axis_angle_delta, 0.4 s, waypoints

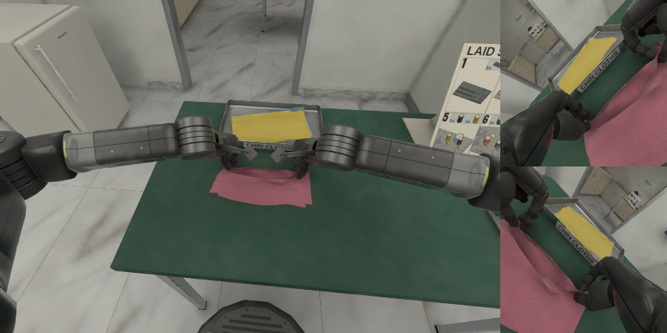R 485 -85 16, -1 -2 -100, 98 21 -2, 8, tips 18 33 126, 19 45 116, 3 67 123, -10 40 66, -22 39 59. L 488 109 16, -1 2 -100, -98 21 1, 0, tips 15 -42 125, 26 -53 126, 5 -58 124, -10 -43 56, -22 -42 51. Base. Head 6 49. Camera 93 8 515, 62 6 -78, 10 -100 0

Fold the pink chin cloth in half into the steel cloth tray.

right position: -0.2 -0.1 0.7; rotation: -0.84 0.54 -0.02 0.1; gripper: 0.0; thumb: 0.1 0.5 -0.1; index: 0.1 -0.7 -0.4; middle: 0.0 0.1 0.0; ring: 0.0 0.0 0.0; little: 0.0 0.0 -0.1
left position: -0.1 0.0 0.8; rotation: 0.30 0.94 -0.16 0.2; thumb: 0.4 -3.5 -2.0; index: -0.7 2.0 -0.9; middle: 0.0 1.3 -0.7; ring: -0.1 -0.1 0.0; little: 0.1 0.1 0.1
base: 0.0 0.0 0.0
head: 0.1 -0.1
